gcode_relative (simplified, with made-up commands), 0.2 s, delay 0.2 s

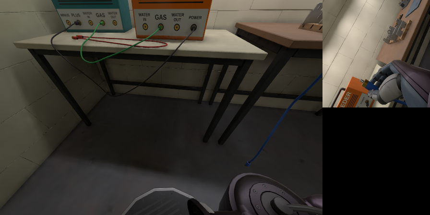R 198 -519 1026, 95 25 17, 29 -93 -24, 10, tips 12 27 105, 20 50 106, 4 50 105, -8 36 47, -18 35 43. Base. Head -24 43. Camera 125 -36 941, 67 -30 -68, -41 -91 0

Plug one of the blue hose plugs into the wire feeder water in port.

G91 G1 X-0.7 Y-0.7 Z20.2 A0.0 B0.0 C0.0 S0.0
